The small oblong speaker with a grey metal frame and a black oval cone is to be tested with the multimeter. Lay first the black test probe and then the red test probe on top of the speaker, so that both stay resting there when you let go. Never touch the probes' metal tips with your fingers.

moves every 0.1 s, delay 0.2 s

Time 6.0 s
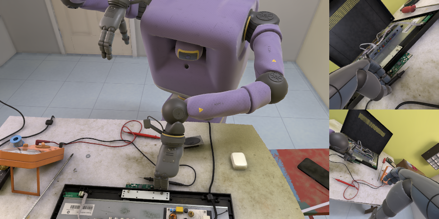C541 R465587419500600500451500413083t517489604i526592607m507592607e419565484 L501650343501600505517495598005t517470606i526450606m507450606e578602388

L506474507499512500500
L507475509499516500500
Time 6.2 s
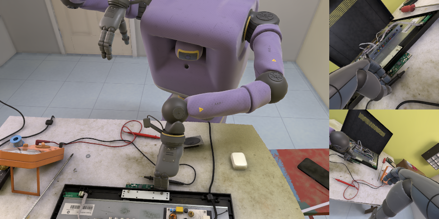C541 R465587419500600500451500413083t517489604i526592607m507592607e419565484 L501647343501600505519494598005t517470606i526450607m507450607e579600388

L508481511499517501500e519491497
L511485514499518501500
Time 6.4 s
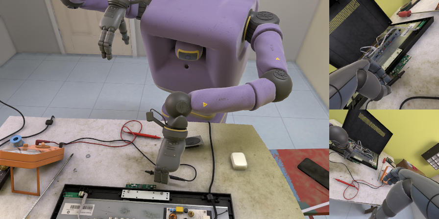C541 R465587419500600500451500413083t517489604i526592607m507592607e419565484 L503641345502600504532495595005t517470606i526450607m507450607e583598387

L514488518500518501500
L517492523500518500500
